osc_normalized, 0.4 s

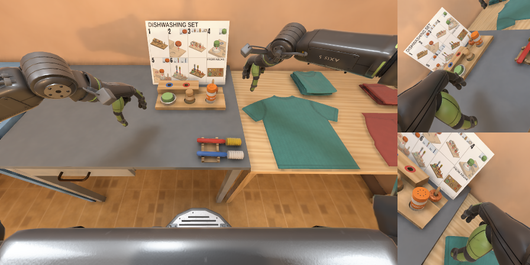R 615 -212 1003, 0 1 -100, 99 11 0, 66, tips 15 6 124, 24 88 126, 6 87 125, -10 40 66, -21 39 60. L 425 212 1018, 0 -1 -100, -90 43 0, 70, tips 15 -4 125, 23 -90 126, 6 -89 126, -10 -41 65, -22 -39 59. Base. Head 0 54. Camera 94 -3 1373, 58 0 -81, 0 -100 0

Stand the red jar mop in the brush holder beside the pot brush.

[0.000, 0.000, 0.000, 0.000, 0.000, 0.000, -0.39, 0.000, 0.000, 0.000, 0.000, 0.000, 0.000, 0.000, 0.000, 0.000, 0.000, 0.000, 0.000, 0.000, 0.000, 0.000, -0.003, 0.000, -0.003, 0.000, 0.000, 0.000, -0.46, 0.000, 0.000, 0.000, 0.000, 0.000, 0.000, 0.000, 0.000, 0.000, 0.000, 0.000, 0.000, 0.000, 0.000, 0.000, -0.085, -0.253, 0.001, 0.000, 0.000]
